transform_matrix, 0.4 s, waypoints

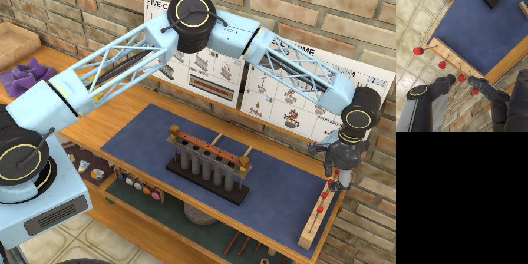R 820 -343 198, 3 3 -100, 50 87 4, 27, tips 0 -27 175, 30 123 159, 0 23 177, -30 122 159. Camera 79 -702 1078, 42 58 -70, 82 -57 1
matrix: -0.866 0.499 0.027 0.820 0.500 0.866 0.026 -0.343 -0.011 0.036 -0.999 0.198; gripper: 0.027; thumb: 0.000 -0.027 0.175; index: 0.030 0.123 0.159; middle: 0.000 0.023 0.177; ring: -0.030 0.122 0.159

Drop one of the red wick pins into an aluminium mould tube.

matrix: -0.867 0.498 0.030 0.820 0.499 0.866 0.031 -0.343 -0.011 0.042 -0.999 0.189; gripper: 0.032; thumb: 0.000 -0.029 0.176; index: 0.030 0.125 0.156; middle: 0.000 0.027 0.178; ring: -0.030 0.125 0.157
